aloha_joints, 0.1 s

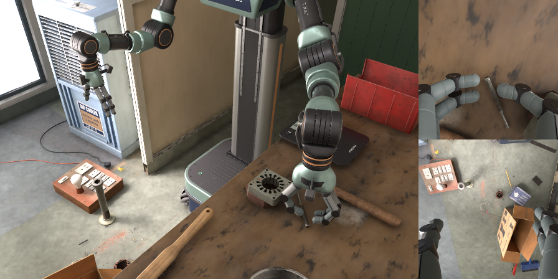R joints 25 0 83 0 -108 -90, 544 -237 807, 0 0 -100, 0 100 0, 126, tips 0 -75 146, 12 74 147, -12 74 147. L joints 44 41 47 -154 89 -98, 565 629 882, 11 11 -99, 33 -94 -7, 21, tips 0 20 129, 12 -19 130, -12 -19 130. Torso joints 704. Camera 1131 843 1562, -58 -53 -62, -67 74 -1
[0.761, 0.715, 0.827, -2.686, 1.554, -1.711, 0.17, 0.000, 0.020, 0.129, 0.012, -0.019, 0.130, -0.012, -0.019, 0.130, 0.434, 0.000, 1.446, -0.001, -1.879, -1.571, 1.00, 0.000, -0.075, 0.146, 0.012, 0.074, 0.147, -0.012, 0.074, 0.147, 0.704]

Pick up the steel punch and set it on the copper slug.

[0.757, 0.700, 0.780, -2.696, 1.502, -1.722, 0.17, 0.000, 0.020, 0.129, 0.012, -0.019, 0.130, -0.012, -0.019, 0.130, 0.434, 0.000, 1.446, -0.001, -1.879, -1.571, 1.00, 0.000, -0.075, 0.146, 0.012, 0.074, 0.147, -0.012, 0.074, 0.147, 0.704]
